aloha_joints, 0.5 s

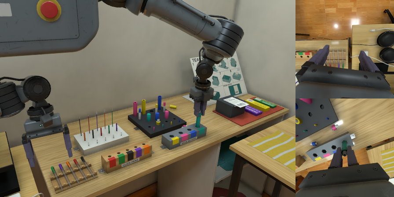R joints -48 52 38 83 -70 -22 -123, 148 -658 118, 0 0 -100, -7 -100 0, 19. L joints -25 20 -68 127 -10 -101 76, -11 -13 170, -24 -6 -97, 4 100 -7, 94. Torso joints 584. Base. Camera -661 -22 624, 83 -38 -40, -41 -91 2
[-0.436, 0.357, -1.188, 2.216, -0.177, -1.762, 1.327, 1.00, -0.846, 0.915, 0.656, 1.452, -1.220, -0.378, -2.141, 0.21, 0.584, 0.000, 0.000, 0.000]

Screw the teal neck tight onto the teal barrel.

[-0.436, 0.357, -1.188, 2.217, -0.177, -1.764, 1.327, 1.00, -0.790, 0.869, 0.689, 1.441, -1.275, -0.441, -1.077, 0.12, 0.583, 0.000, 0.000, 0.000]
